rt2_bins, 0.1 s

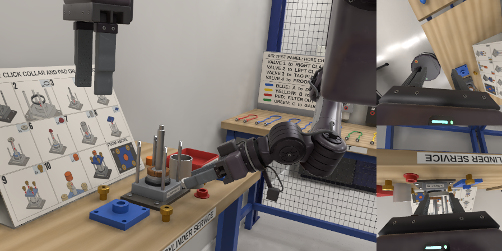R 390 -64 64, 85 19 -50, -21 98 1, 48. L 378 276 292, 0 0 -100, 88 -48 0, 62. Base. Camera 26 678 358, 45 -87 -21, -88 -48 8

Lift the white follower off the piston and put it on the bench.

0 127 127 119 129 129 121 167 128 128 128 128 128 128 112 128 128 128
